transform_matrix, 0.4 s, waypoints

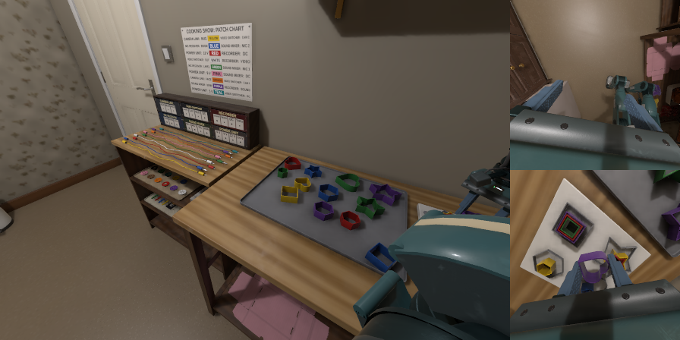R 91 -715 99, 1 1 -100, 97 -23 1, 45. L 332 434 296, 0 0 -100, 0 -100 0, 110. Base. Head -32 33. Camera 105 -47 473, 71 -44 -55, -53 -85 0
right matrix: 0.229 0.973 0.012 0.091 0.973 -0.229 0.015 -0.715 0.017 0.009 -1.000 0.099; gripper: 0.045
left matrix: 1.000 0.001 0.001 0.332 0.001 -1.000 -0.001 0.434 0.001 0.001 -1.000 0.296; gripper: 0.110
base: 0.000 0.000 0.000
head: -0.559 0.577

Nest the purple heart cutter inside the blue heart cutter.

right matrix: 0.300 0.954 0.006 0.038 0.954 -0.300 0.006 -0.792 0.008 0.004 -1.000 0.086; gripper: 0.036
left matrix: 1.000 0.001 0.001 0.332 0.001 -1.000 0.000 0.434 0.001 0.000 -1.000 0.296
